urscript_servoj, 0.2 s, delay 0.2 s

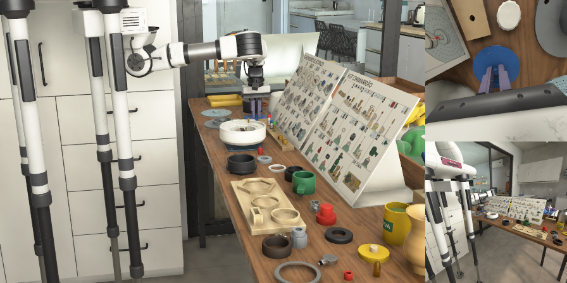R joints 38 98 -105 101 -85 75 -10, 739 94 15, 0 -1 -100, -95 31 0, 12. Torso joints 613. Base. Camera -273 -1662 527, 40 87 -29, 90 -43 -3
servoj([0.6625, 1.7085, -1.8280, 1.7700, -1.4881, 1.3004, -0.1765])
rq_move(226)
set_torso([0.613])
set_base([0.000, 0.000, 0.0000])

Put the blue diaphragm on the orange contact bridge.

servoj([0.7157, 1.7571, -1.7825, 1.8364, -1.4478, 1.3273, -0.1695])
rq_move(239)
set_base([0.000, 0.000, -0.0001])
